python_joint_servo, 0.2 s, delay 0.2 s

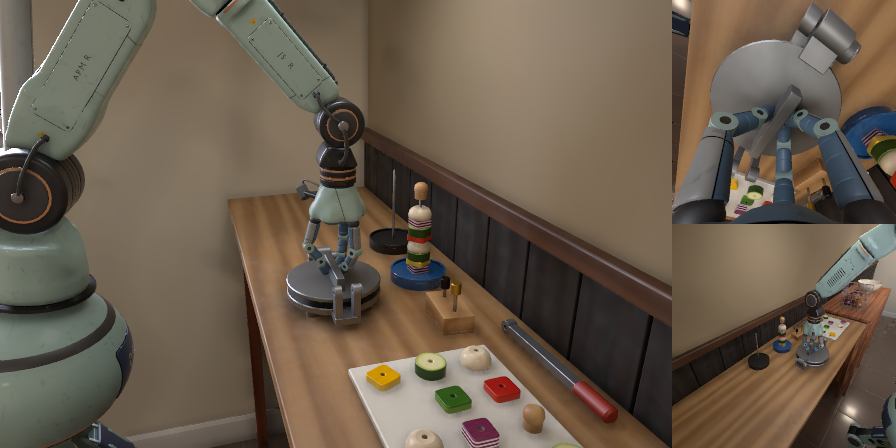R joints 8 19 112 2 41 -4, 420 -62 920, -2 1 -100, 99 -10 -2, 7, tips 0 -20 147, 4 4 146, -8 4 144. Torso joints 257. Base. Camera 137 -863 1311, 31 88 -35, 94 -34 -2
arm.servo_j([0.144, 0.339, 1.958, 0.043, 0.717, -0.074])
arm.gripper.move(0.007)
arm.move_thumb(0.000, -0.020, 0.147)
arm.move_index(0.004, 0.004, 0.146)
arm.move_middle(-0.008, 0.004, 0.144)
torso.move(0.257)
base.move(0.000, 0.000, 0.000)

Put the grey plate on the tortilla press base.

arm.servo_j([0.144, 0.350, 1.960, 0.043, 0.706, -0.075])
arm.gripper.move(0.009)
arm.move_thumb(0.001, 0.006, 0.131)
arm.move_index(-0.011, -0.018, 0.129)
arm.move_middle(0.004, -0.010, 0.134)
